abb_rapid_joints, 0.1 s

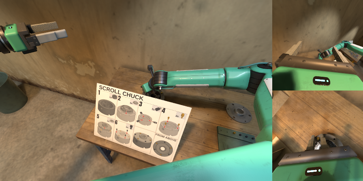R joints 73 45 -100 105 -135 52 56, 634 -176 81, 49 18 -85, 35 -94 0, 19. L joints 51 54 -30 119 -77 39 -9, 577 150 508, 43 -90 -7, -89 -44 14, 110. Torso joints 724. Base. Camera 131 -14 691, 63 -12 -76, -19 -98 0
T_ROB_R: MoveAbsJ [73.3,45.1,-99.6,104.7,-134.7,51.6,56.1], vmax, fine, tool0;
T_ROB_R: g_MoveTo 19.0;
T_ROB_L: MoveAbsJ [51.5,54.0,-30.4,119.3,-77.3,38.9,-9.4], vmax, fine, tool0;
T_ROB_L: g_MoveTo 110.0;
Set_torso [723.9];
Set_base [0.0,0.0,0.0];

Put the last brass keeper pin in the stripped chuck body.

T_ROB_R: MoveAbsJ [73.6,45.3,-99.5,104.8,-134.3,51.7,55.9], vmax, fine, tool0;
